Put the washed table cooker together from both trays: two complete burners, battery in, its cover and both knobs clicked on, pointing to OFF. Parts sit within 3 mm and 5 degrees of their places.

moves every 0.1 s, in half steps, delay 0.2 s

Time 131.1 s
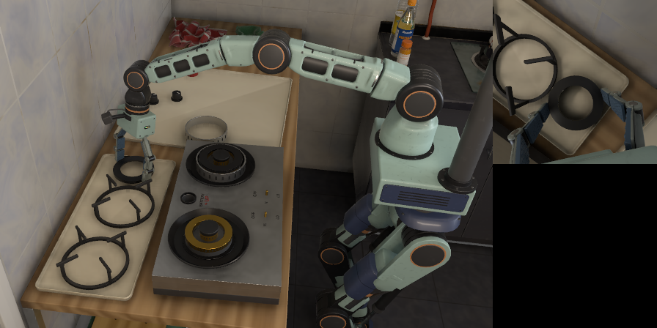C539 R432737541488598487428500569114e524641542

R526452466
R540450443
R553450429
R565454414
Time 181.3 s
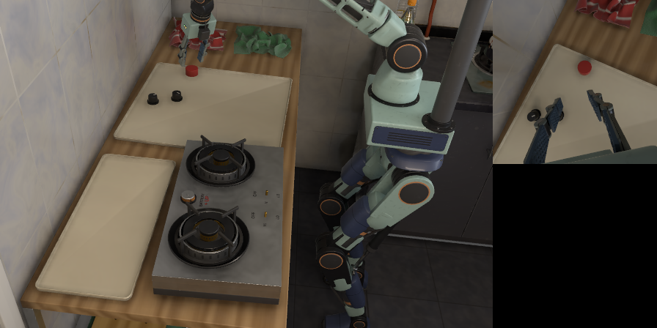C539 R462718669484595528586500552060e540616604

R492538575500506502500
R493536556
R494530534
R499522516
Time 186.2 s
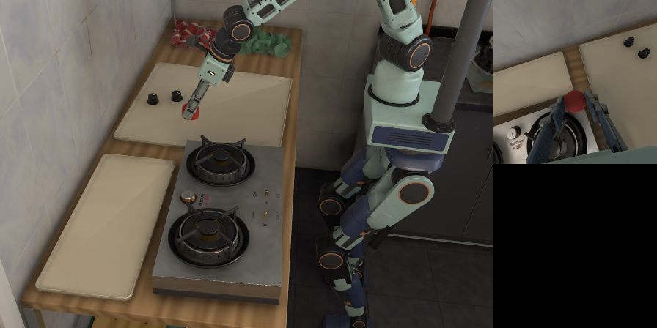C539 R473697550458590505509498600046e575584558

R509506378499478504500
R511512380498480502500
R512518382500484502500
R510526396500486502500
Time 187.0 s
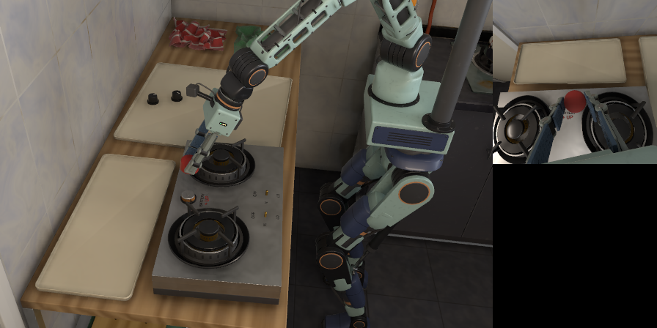C539 R478704501455589495483498599046e574594540

R500522492
R500510498
R500504500
hold
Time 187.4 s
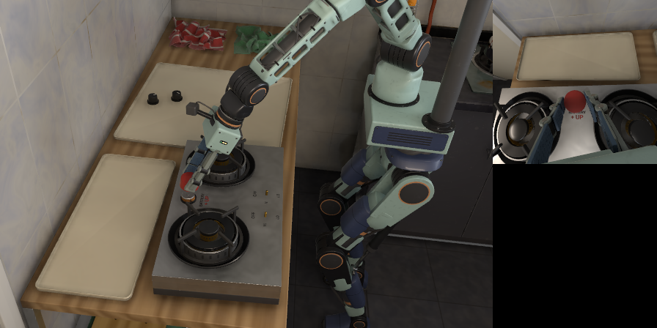C539 R478710497455589494482498598046e573597537

hold
hold
R500504500
R500506500
R500508500
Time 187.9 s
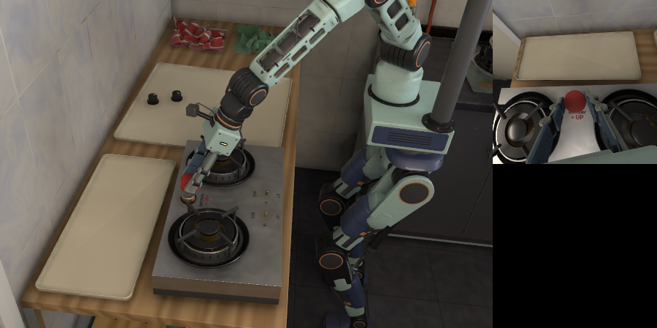C539 R478710497455589494482498598046e573597537

R500510500
R500510500
R500510500
R500508502
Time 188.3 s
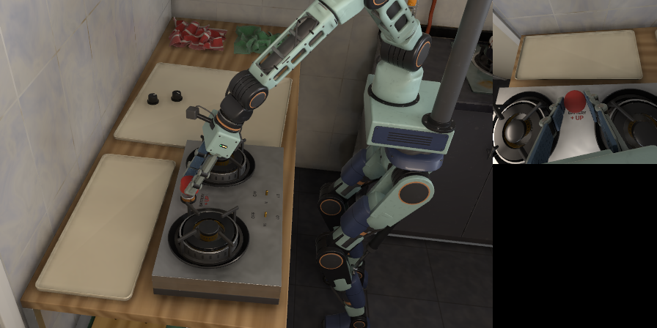C539 R478712497455589494482498598046e572598536

R500508500
R500510500
R500510500
R500512500
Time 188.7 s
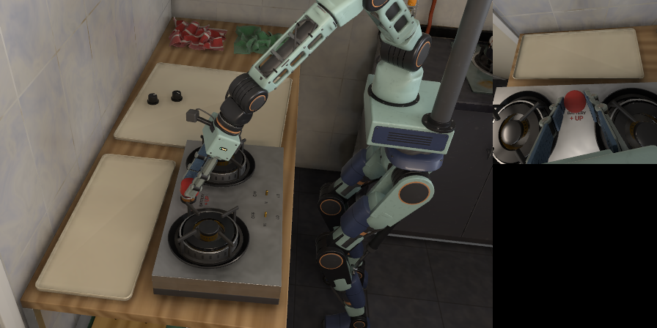C539 R478714497455589494482498598046e571599535

R500512500
R500512500
R500510500
R500510500
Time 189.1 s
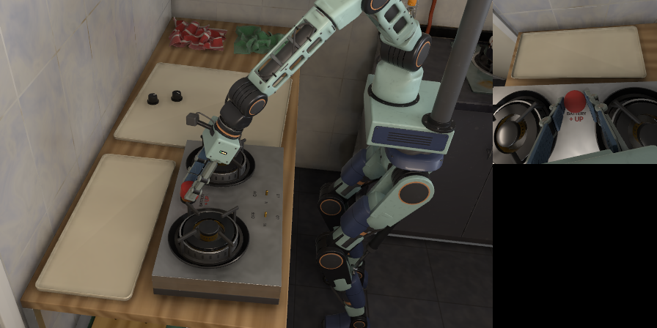C539 R478717497455589494482498598046e571600535

R500508500
R496506501
R494502499
R494502499500500498500
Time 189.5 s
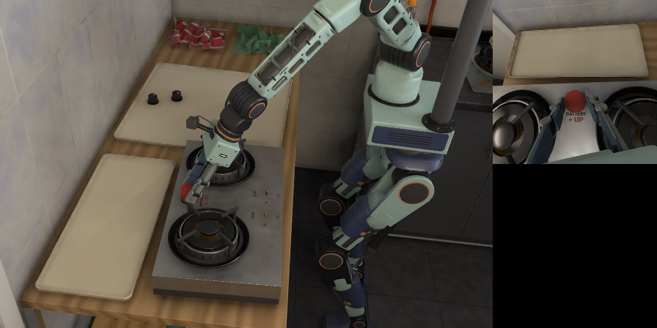C539 R478719497455589494483498598046e570601534

R494502499501500496500
R494502501500500492500
R494502501500500488500
R494504501499500486500
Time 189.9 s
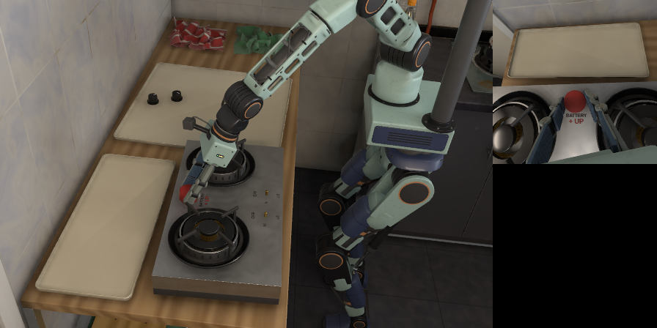C539 R477719497459591494482498598046e567602536

R496504501500500488500
R500502500500500492500
hold
hold
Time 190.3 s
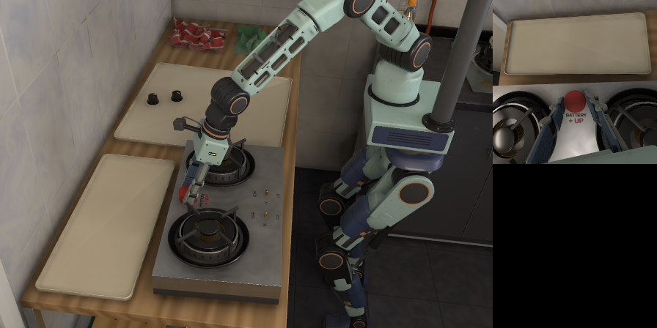C539 R476720497468595494483500598046e562604539

hold
R500506500
R500512500
R500516500
R500522500
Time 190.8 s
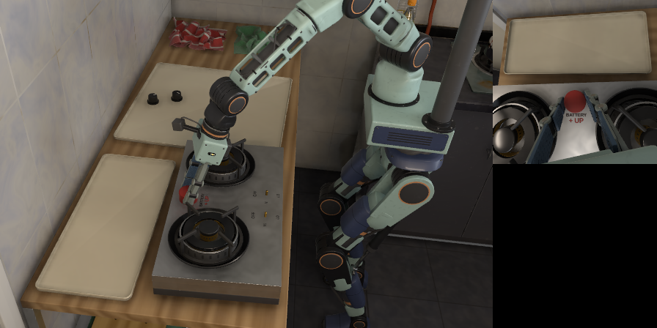C539 R476720497468594494482500598046e562605538

R500526500
R500530500
R500532500
hold
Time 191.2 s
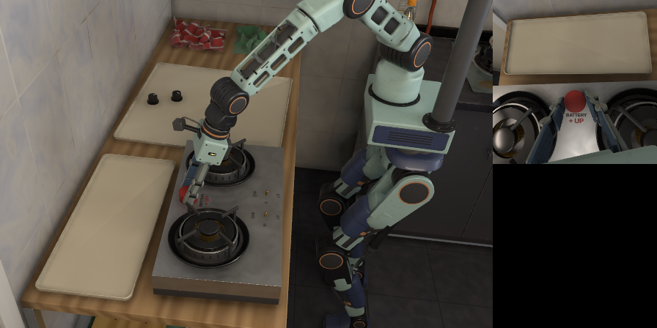C539 R476720497467594494482500598046e562605538

hold
R500536500
R500538500
R500540500
R500544500
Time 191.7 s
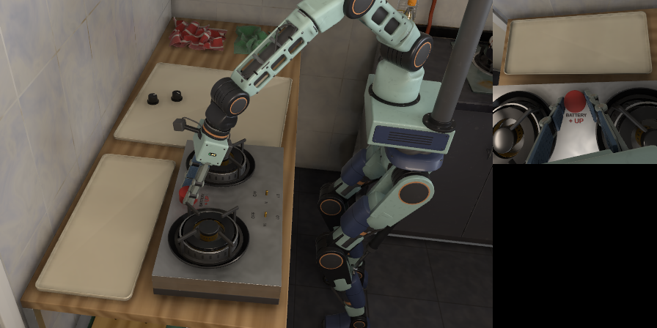C539 R476720497467594494482500598046e562605538

hold
hold
hold
R500534500
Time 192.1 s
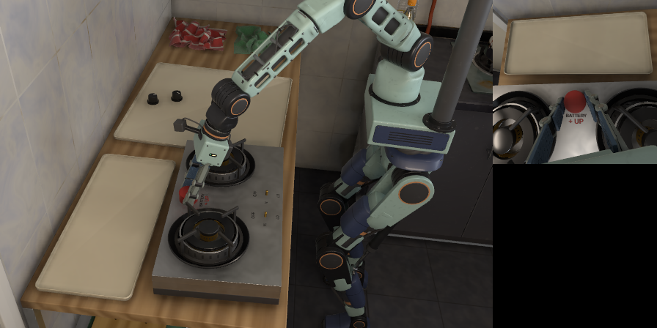C539 R476721497466594494482500598046e562605538

R500526500
R500518500
R500510500
R500504500
R500496500
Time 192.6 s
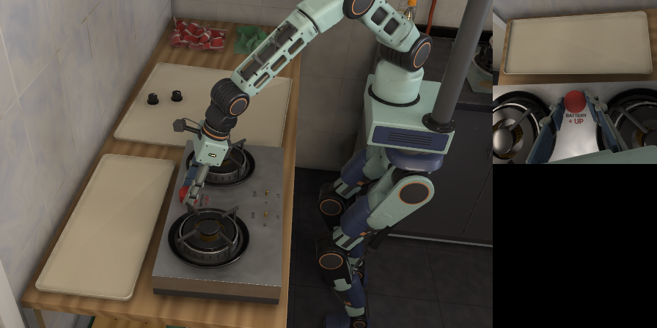C539 R476721497467594494482500598046e562605538

hold
hold
R500500500500500500500
hold
hold
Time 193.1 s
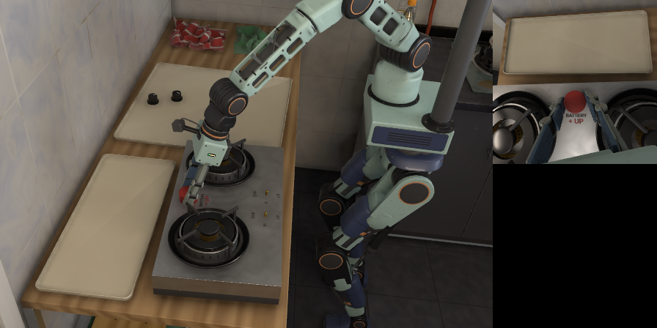C539 R476721497468595494482500598046e562605538

hold
R500500500500500500512
hold
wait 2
R502492500
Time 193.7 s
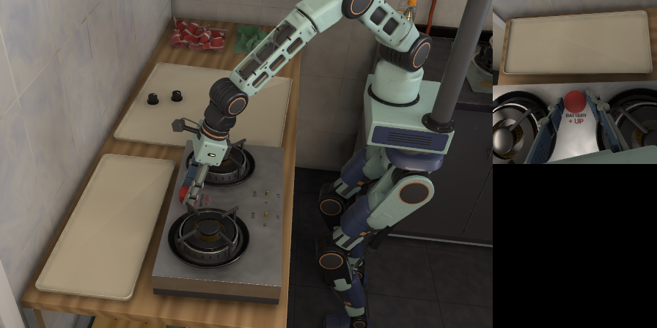C539 R476721497468594494482500598058e562605538

R502472500
R500456502
R498450509
R492450522
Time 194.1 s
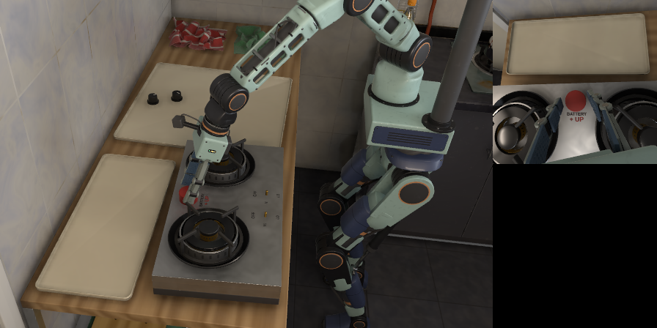C539 R476715497468594494482500598058e564602540

R487456547500504500500
R478466574500506500497
R470474596500508500497
R464482611500510498500
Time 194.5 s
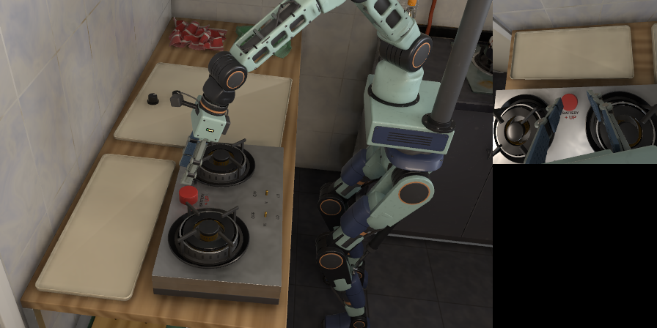C539 R473705507467594495484500599058e565596546

R462488619502512498500
R462496619502512498500
R464500617500514500500
R462504619500514500496
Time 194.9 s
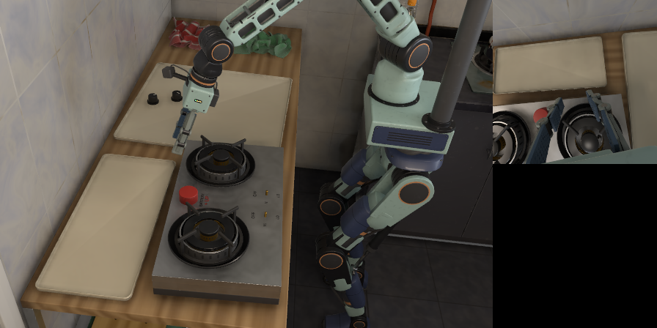C539 R465703532468595498493500600055e561593558

R462506621502516500500
R462510619502516498500
R462512619500516498500
R462514619500516500497
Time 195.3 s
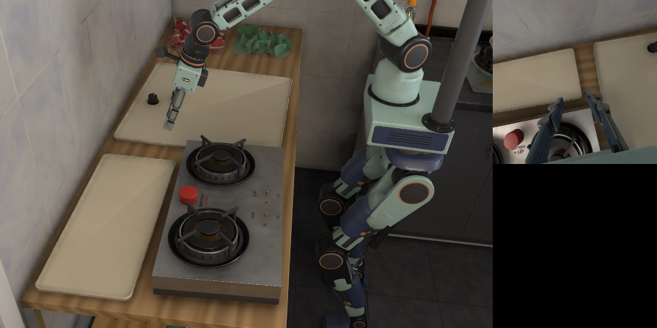C539 R457704559469595501504500600051e556595568

R462516619500518500500
R462518617500516500500
R462522619502516500500
R462524617500516500500
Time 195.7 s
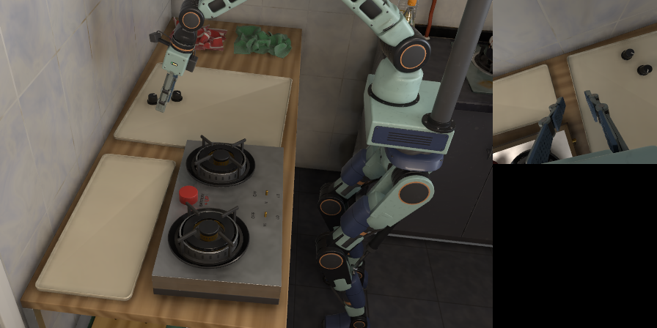C539 R449707585470595505517500599048e549600578

R463528615500514500500
R462532617500512500500
R463536615500512500500
R466540608500512502500
